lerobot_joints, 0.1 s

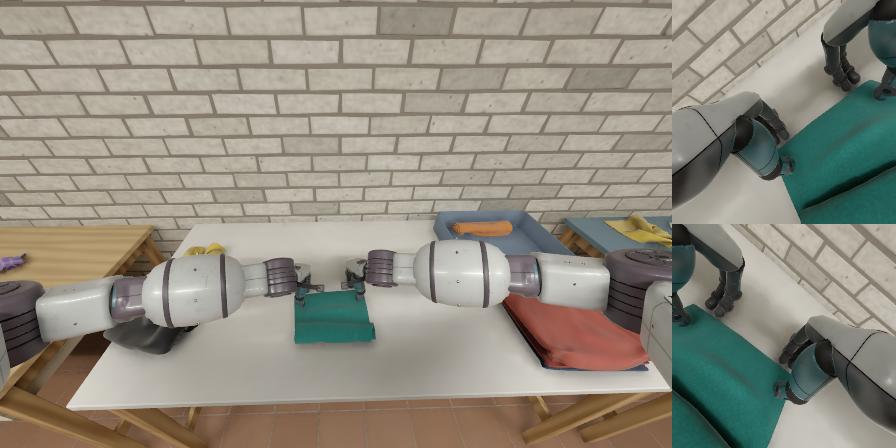R joints 88 41 -100 106 33 -56 72, 682 -68 822, -2 0 -100, 97 24 -2, 34, tips 21 31 153, 30 85 154, 6 85 154. L joints 80 45 -92 110 28 -66 78, 661 109 822, -2 0 -100, -100 4 2, 34, tips 21 -30 153, 30 -85 154, 6 -85 155. Torso joints 516. Base. Head 0 38. Camera 176 0 1501, 79 0 -62, 0 -100 0
{"right_j1.pos": 88.0, "right_j2.pos": 40.8, "right_j3.pos": -100.2, "right_j4.pos": 105.9, "right_j5.pos": 32.8, "right_j6.pos": -55.7, "right_j7.pos": 72.0, "right_grip.pos": 28, "right_thumb_x.pos": 21.3, "right_thumb_y.pos": 30.9, "right_thumb_z.pos": 152.9, "right_index_x.pos": 29.6, "right_index_y.pos": 85.0, "right_index_z.pos": 154.3, "right_middle_x.pos": 5.7, "right_middle_y.pos": 85.2, "right_middle_z.pos": 154.3, "left_j1.pos": 80.2, "left_j2.pos": 44.8, "left_j3.pos": -91.6, "left_j4.pos": 110.4, "left_j5.pos": 28.1, "left_j6.pos": -66.0, "left_j7.pos": 78.1, "left_grip.pos": 29, "left_thumb_x.pos": 21.1, "left_thumb_y.pos": -30.5, "left_thumb_z.pos": 153.3, "left_index_x.pos": 30.0, "left_index_y.pos": -85.3, "left_index_z.pos": 154.3, "left_middle_x.pos": 5.9, "left_middle_y.pos": -85.3, "left_middle_z.pos": 154.8, "t1.pos": 516.1, "forward.pos": 0.0, "left.pos": 0.0, "turn_left.pos": 0.0, "pan.pos": -0.1, "tilt.pos": 38.0}

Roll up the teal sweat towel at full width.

{"right_j1.pos": 87.9, "right_j2.pos": 40.8, "right_j3.pos": -100.2, "right_j4.pos": 105.8, "right_j5.pos": 32.5, "right_j6.pos": -55.6, "right_j7.pos": 72.1, "right_grip.pos": 29, "right_thumb_x.pos": 21.5, "right_thumb_y.pos": 30.2, "right_thumb_z.pos": 153.0, "right_index_x.pos": 30.4, "right_index_y.pos": 84.7, "right_index_z.pos": 154.8, "right_middle_x.pos": 5.7, "right_middle_y.pos": 85.2, "right_middle_z.pos": 154.2, "left_j1.pos": 80.0, "left_j2.pos": 44.8, "left_j3.pos": -91.6, "left_j4.pos": 110.3, "left_j5.pos": 27.8, "left_j6.pos": -65.9, "left_j7.pos": 78.2, "left_grip.pos": 28, "left_thumb_x.pos": 21.1, "left_thumb_y.pos": -31.5, "left_thumb_z.pos": 153.2, "left_index_x.pos": 29.5, "left_index_y.pos": -85.4, "left_index_z.pos": 154.3, "left_middle_x.pos": 5.9, "left_middle_y.pos": -85.7, "left_middle_z.pos": 154.7, "t1.pos": 516.0, "forward.pos": 0.0, "left.pos": -0.1, "turn_left.pos": 0.0, "pan.pos": -0.1, "tilt.pos": 38.0}
